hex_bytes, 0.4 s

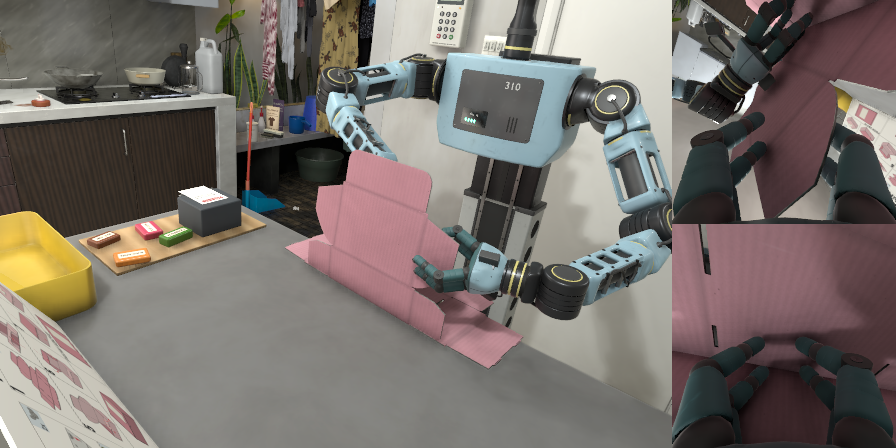R 108 493 835, -14 97 -21, 87 2 -50, 30, tips 19 -27 130, 19 19 128, -19 25 131, -19 -25 131. L 192 360 713, -87 2 49, -40 55 -73, 40, tips 19 28 132, 19 -28 131, -19 -28 131, -19 28 131. Base. Camera 1334, 3 40 91, 100 -8 0

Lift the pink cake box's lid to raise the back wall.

800800800800800800A8980080080080081980180080F7FD8007F17FD81F7C07F081980D85FAB27F48087F7800800800800800800800800800800800800
